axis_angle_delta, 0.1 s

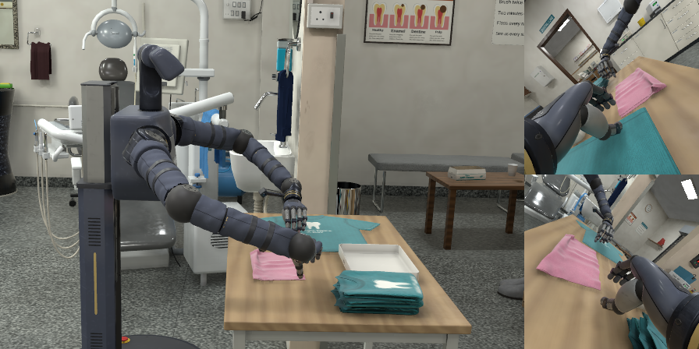R 524 -325 56, 9 49 -87, 15 85 50, 40, tips 15 20 125, 21 74 126, 4 74 125, -13 75 122, -28 77 109. L 505 1 51, 1 -53 -85, -2 85 -53, 37, tips 15 -21 124, 21 -73 125, 4 -72 126, -12 -73 121, -28 -76 110. Base. Camera 377 -2135 705, 1 98 -21, 100 -1 3

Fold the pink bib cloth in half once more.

right position: -0.2 0.7 0.6; rotation: -0.88 0.17 0.44 1.6; gripper: 7.1; thumb: 0.0 -1.6 0.0; index: 0.0 1.6 0.0; middle: 0.0 1.6 0.1; ring: 0.1 1.5 0.0; little: 0.1 1.3 0.0
left position: -0.7 -0.8 0.5; rotation: 0.99 0.10 0.13 1.9; gripper: 4.2; thumb: 0.0 0.3 0.0; index: 0.0 -0.2 0.0; middle: 0.0 -0.2 0.0; ring: 0.0 -0.2 0.0; little: 0.0 -0.2 0.0
